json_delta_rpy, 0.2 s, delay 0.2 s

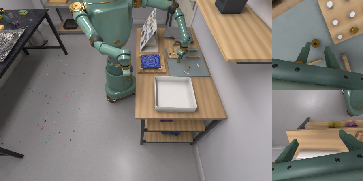R 613 -81 1013, 0 0 -100, -97 23 0, 110. L 455 507 856, -2 0 -100, -47 88 1, 38. Base. Camera 1249 -270 1797, -54 22 -82, 39 92 -2

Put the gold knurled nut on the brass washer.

{"left": {"position": {"x": 1.7, "y": -1.2, "z": -6.6}}}
